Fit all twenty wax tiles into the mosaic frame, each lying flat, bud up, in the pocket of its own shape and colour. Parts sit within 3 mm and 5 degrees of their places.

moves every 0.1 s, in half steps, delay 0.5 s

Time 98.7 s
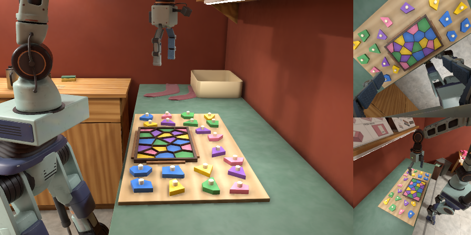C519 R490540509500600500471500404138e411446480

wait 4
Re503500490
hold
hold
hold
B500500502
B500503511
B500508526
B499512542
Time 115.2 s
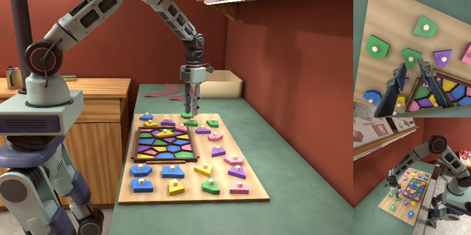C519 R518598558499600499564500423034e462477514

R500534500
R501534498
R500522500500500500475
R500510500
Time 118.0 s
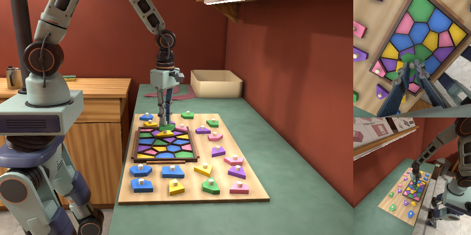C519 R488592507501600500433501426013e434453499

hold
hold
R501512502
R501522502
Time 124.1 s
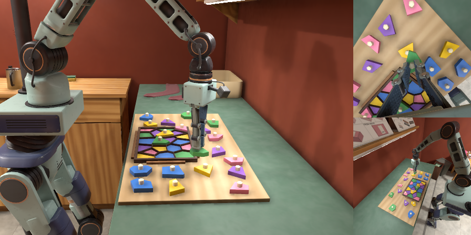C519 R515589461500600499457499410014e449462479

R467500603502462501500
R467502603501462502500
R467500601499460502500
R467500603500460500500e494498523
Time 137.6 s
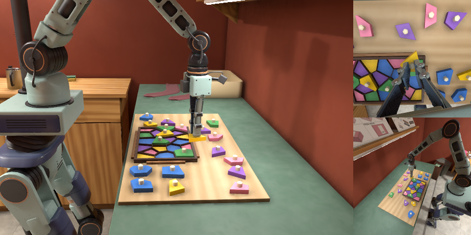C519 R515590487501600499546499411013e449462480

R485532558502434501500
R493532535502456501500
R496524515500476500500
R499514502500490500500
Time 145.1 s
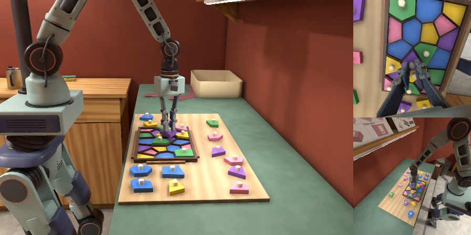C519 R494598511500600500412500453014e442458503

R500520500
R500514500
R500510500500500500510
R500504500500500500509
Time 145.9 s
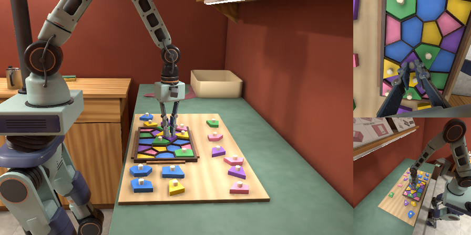C519 R494604511500600500411500454016e446461504

R500482500
R506464502500498500500
R537454508500494500500
R573458513500488500511
R595474517500486500500
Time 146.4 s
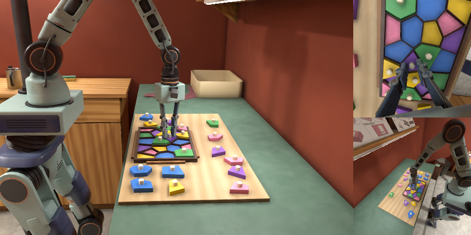C519 R494604511500600500411500454023e446461504

R605490519500484500500
R609498519500484500500
R607504518500484500500
R593510516501486498500
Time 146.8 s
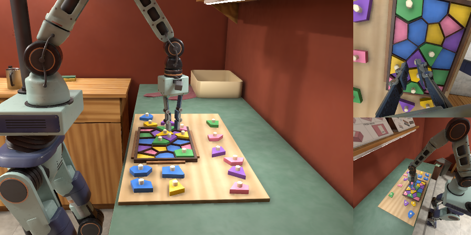C519 R502595513500600500414500450024e445460504

R577516514501488498500
R551518509501492498500
R528518505501494498500
R512510503
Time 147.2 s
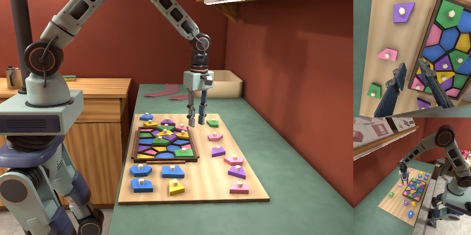C519 R525594517499600499420499439034e458470505

R504502501
hold
hold
R500516500
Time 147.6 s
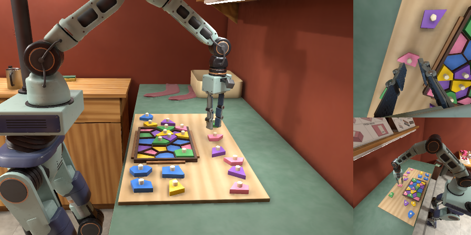C519 R537598519499600499425499434034e466479506

R501530502
R499532502
R499522502501500498475
R500512500
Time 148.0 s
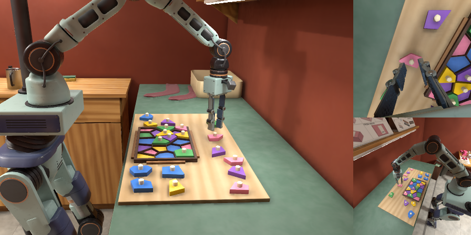C519 R538598519500600499425499434034e466480506

R500506500
hold
hold
hold
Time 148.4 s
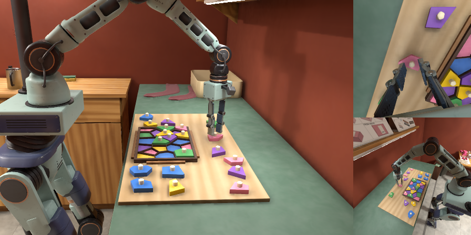C519 R538604519500600499425500434033e468482507

hold
R500484500
R496466501
R476444506
R452434510
R429446516
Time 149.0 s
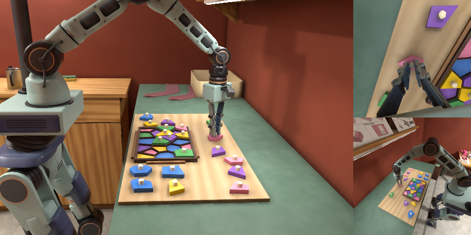C519 R538605519501600500425500434014e468483507

R412466520499502502500
R405484522
R403494522
R401500521
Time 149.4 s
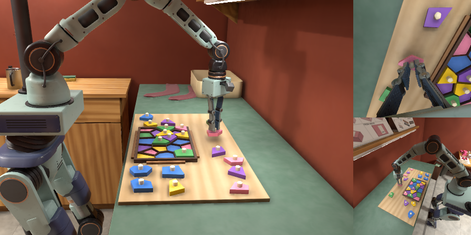C519 R534596520501600500425501434014e461474507

R401500521
R401500523499502502500
R401502523
R401506521
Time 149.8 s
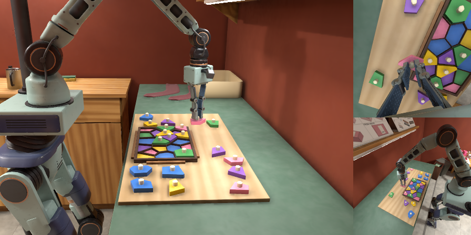C519 R513590525501600500424501434014e448462508

R406512521
R419522518
R438532515
R464532509
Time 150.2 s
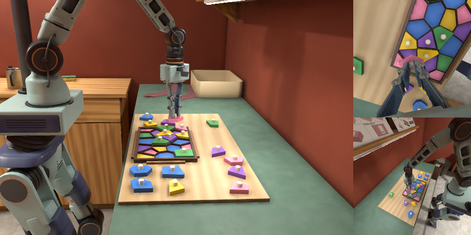C519 R493590530501600500424501435014e435455509

R487526503
R498514499
R500506500500502500500
hold
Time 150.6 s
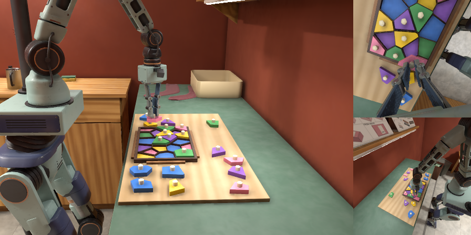C519 R473594534501600499424500435014e428453511

R500498500500500500500
hold
R500502500
R500510500
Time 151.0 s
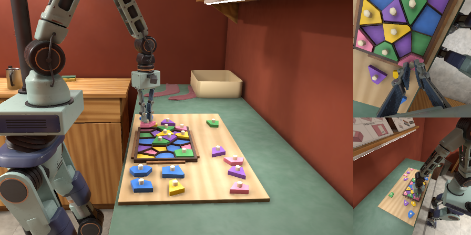C519 R471598535500600500424500435014e430454512

R502518501
R502522501
R500520500
R500514500
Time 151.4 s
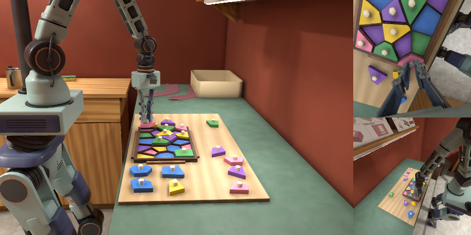C519 R471598535500600500423500436014e430454512

R500510500500500500510
R500506500500500500509
hold
R500500500
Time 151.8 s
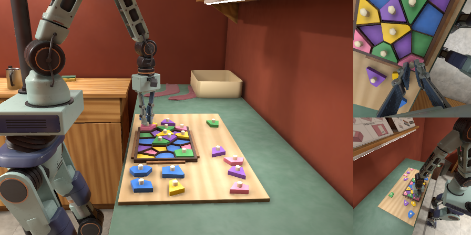C519 R472602535500600499423500436014e434456514

hold
hold
hold
R500482500
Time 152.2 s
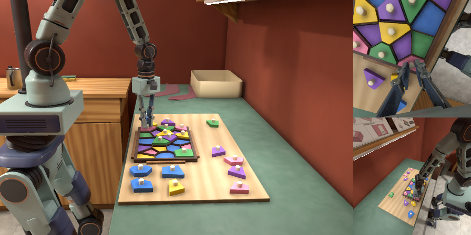C519 R472604535500600499423500436023e435457515

R500466506
R495458534
R492460568500498500511e476492506
R490474591499496502500
R490488599499496502500
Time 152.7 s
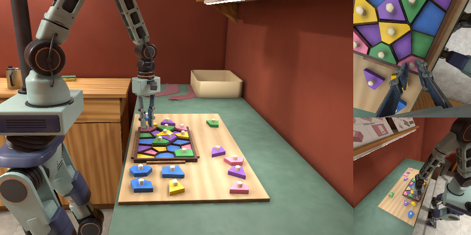C519 R472602535500600499423500436023e434456514

R489500603500496500500
R490506601
R491510589502498501500
R493516573502496501500
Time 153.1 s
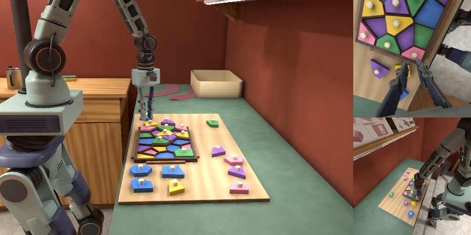C519 R471595545501600500424500435025e429454516

R494518546
R497518526
R499510510
R499504502
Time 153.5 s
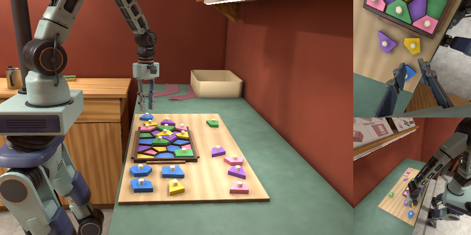C519 R468595569500600499426499433034e430459527

hold
hold
R502516499
R502530499
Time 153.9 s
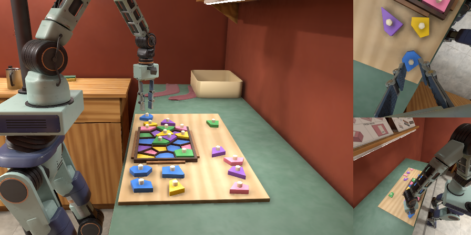C519 R468599576500600499427499432034e431462532

R502532501
R502522501500500500475
R500512500
R500504500
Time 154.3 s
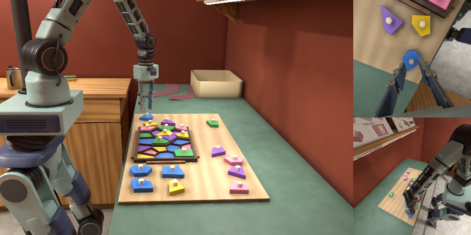C519 R468599576500600500427500432034e432463532

R500502500
hold
hold
R500484500
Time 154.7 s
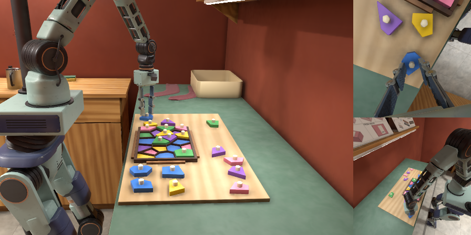C519 R468605576500600499427500432028e434465535

R502466494500496500500
R506444477500480500500
R510434453500462500500
R517444430500450500500
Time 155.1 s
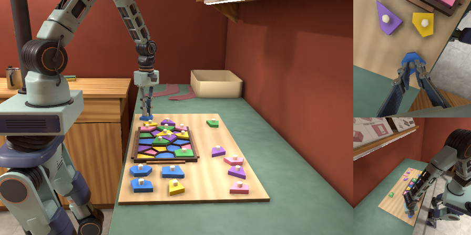C519 R468605576500600499427500432014e434466535

R521466412500446500500
R525484405499446502500
R526496403498444501500
R524500401498444499500
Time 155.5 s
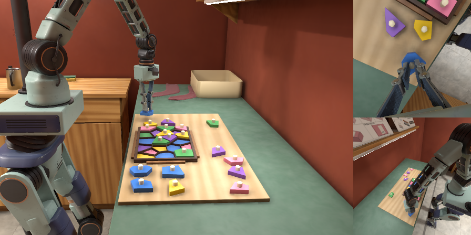C519 R469594571501600500438500422014e431459526

R524500401498444499500
R524500401498444499500
R526500401498444499500
R526500403498444499500
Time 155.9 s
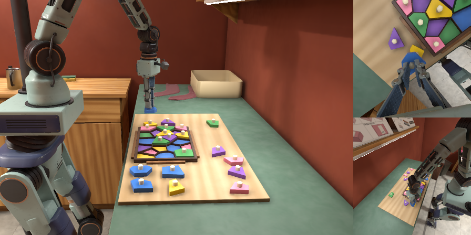C519 R474590550500600500474500403014e431454512

R524498401498446499500
R524498401500444500500
R524500403500444500500
R524500401498444499500
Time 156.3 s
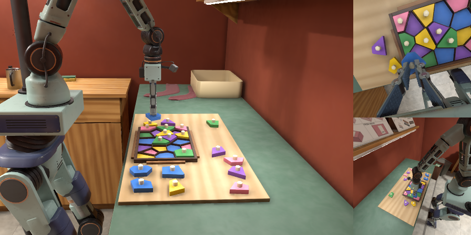C519 R479590529500600500516500401014e431452501

R526500401498444499500
R526504401498444499500
R523512405498446499500
R519522420498452499500
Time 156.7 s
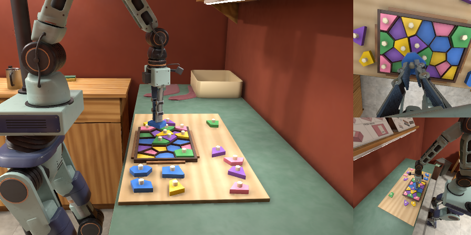C519 R485590505500600501559501419014e431451491

R516530440498460499500
R509532465498472499500
R504526486499486498500
R501514498499494498500
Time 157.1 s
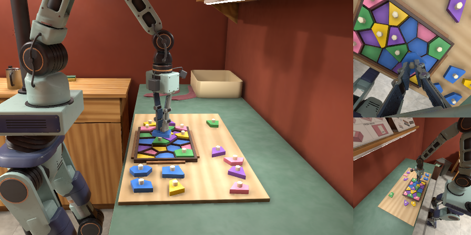C519 R490591483500600501586500449014e434453480

hold
hold
R498510501
R498522501
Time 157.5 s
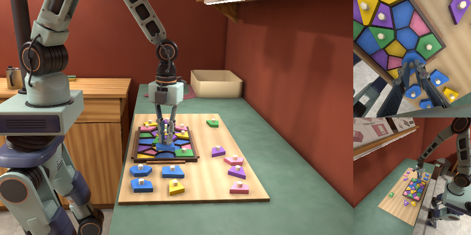C519 R492597477500600500594500465014e439457474

R499526502
R500522500
R501514498
R500508500500500500510
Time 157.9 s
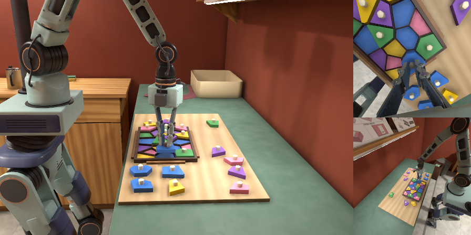C519 R491599477500600500594500466014e440457474

R500504500500500500509
R500502500
hold
hold
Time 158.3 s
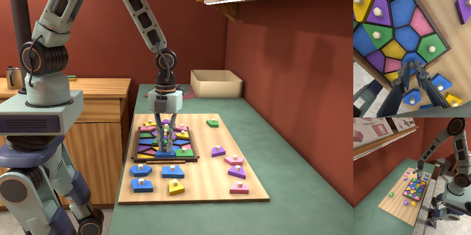C519 R491603477500600500594500466014e444460474

hold
R500484500
R505466497
R524456479500498500500
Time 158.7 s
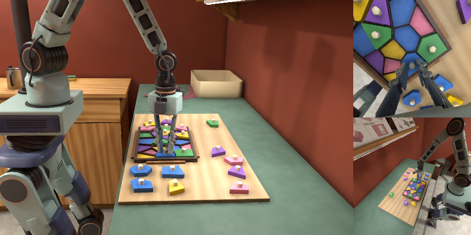C519 R491604477500600500594500466023e444460474

R544458458500496500511
R563472442500496500500
R571486436500496500500
R571496434500496500500
R572498432500496500500
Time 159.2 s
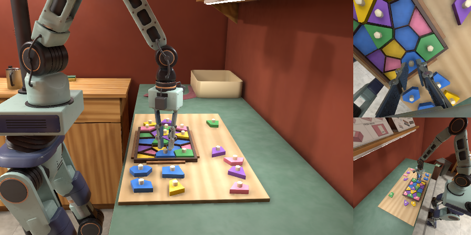C519 R494598475500600499594499466023e441458473

R574500433500494500500
R574500433
R573500435499496498500
R574500433499496498500
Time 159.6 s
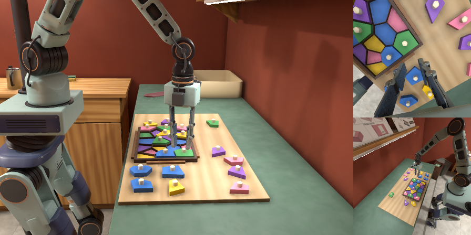C519 R510594460500600500595500470034e445463466

R571502434499496498500
R571506436499496498500
R562510444499496498500
R552516454499496498500
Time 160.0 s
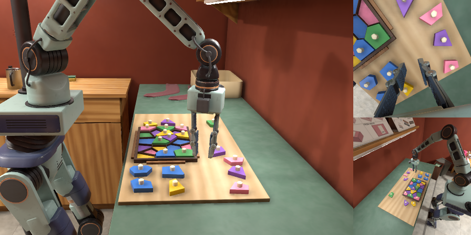C519 R524593447499600500596501473034e454473458

R533518469
R519516482
R508508494
R502502499
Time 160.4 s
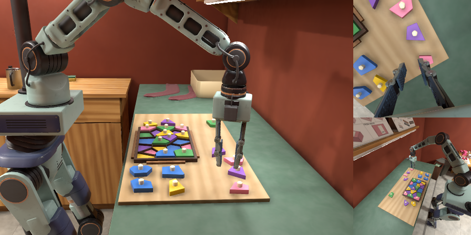C519 R540595432500600500597501476034e462487452

hold
R500500500500500500500
hold
hold
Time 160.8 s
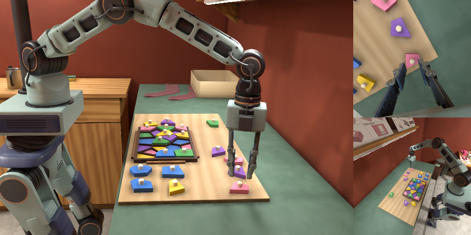C519 R544598429500600500597500477034e466494450

R499518502
R499536504
R499536502
R500524500500500500475
R500512500
hold
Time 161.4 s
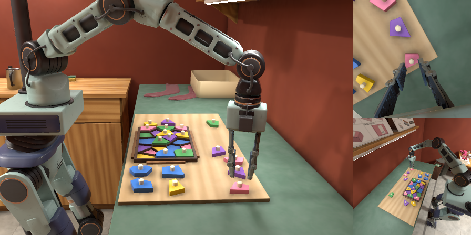C519 R544599429500600500597500477034e466494450

hold
R500500500
hold
hold
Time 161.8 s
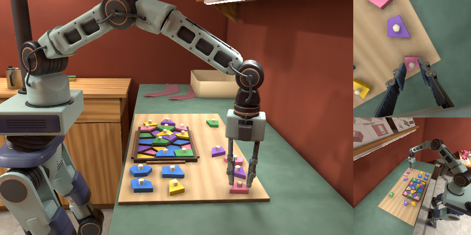C519 R544605429500600500597500477028e467497450

R500482500
R495462503
R479440517500504500500
R460432533500508500500
R441442551500510500500
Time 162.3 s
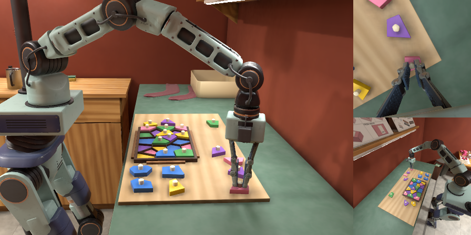C519 R544605429500600500597500477013e468497450

R425464563501510502500
R418486567501512502500e450432526
R418496569501512502500
R416500569501512502500
